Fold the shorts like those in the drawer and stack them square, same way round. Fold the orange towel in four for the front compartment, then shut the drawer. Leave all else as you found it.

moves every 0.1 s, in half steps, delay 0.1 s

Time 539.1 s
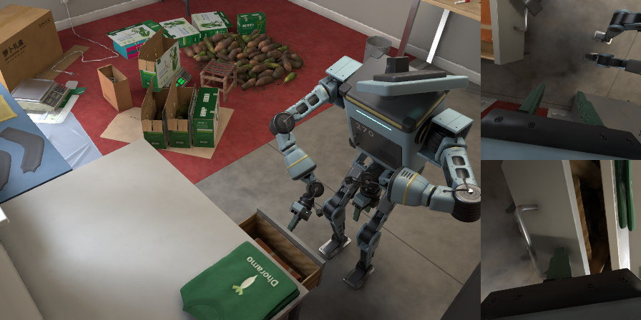C542 R559866534449562441453422459000e551785616 L626827524500600500575500566060e689758483

R518500515 B517500500
R518500513 B517500500
R516500513 B517500500
R516500513500498502500 B517500500
R516500513 B516500500
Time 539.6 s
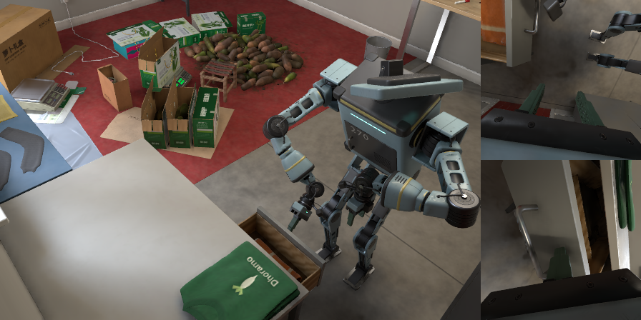C542 R559866534449562440453422459000e544786610 L619827518500600500575501566060e682758477

R515500510 B516500501
R515500510 B515500501
R513500508e503502496 B515500500
R513500508e503500494 B514500500
R511500508 B513500500
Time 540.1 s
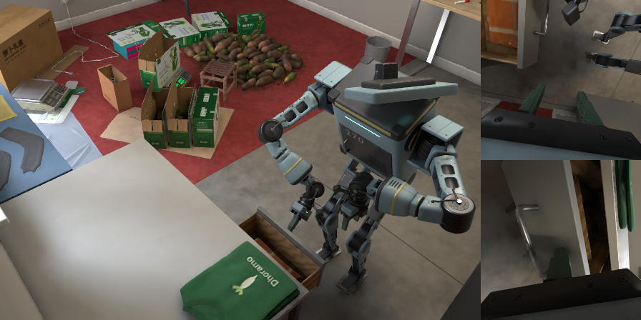C542 R559866534449562441453422459000e538787605 L613827513500600500575501566060e676758471

R509500506 B512500500
R509500506 B512500500
R508500503 B511500500
R506500501 B510500500
R504502501 B508500500
